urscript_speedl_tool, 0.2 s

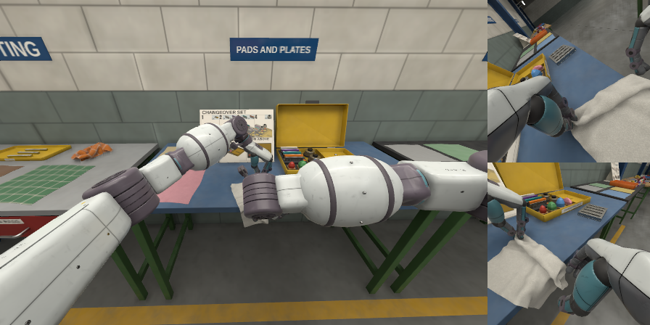R 77 439 417, -27 90 34, 90 11 41, 53, tips 21 21 153, 30 94 154, 6 94 154. L 79 424 645, 0 100 1, -100 0 1, 0, tips 18 -53 153, 33 -59 154, 7 -63 155. Base. Camera 1301, 0 48 88, 100 0 0

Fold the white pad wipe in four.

speedl(in_tool([-0.053, -0.020, -0.063, -0.06, -0.01, -0.46]), a=5) # right
rq_move(142) # right
set_thumb([0.000, 0.000, 0.000]) # right
set_index([0.000, 0.000, 0.000]) # right
set_middle([0.000, 0.000, 0.000]) # right
speedl(in_tool([0.000, 0.000, 0.000, 0.00, 0.00, 0.00]), a=5) # left
rq_move(255) # left
set_thumb([0.000, 0.000, 0.000]) # left
set_index([0.000, 0.000, 0.000]) # left
set_middle([0.000, 0.000, 0.000]) # left
set_base([0.000, 0.000, 0.00])
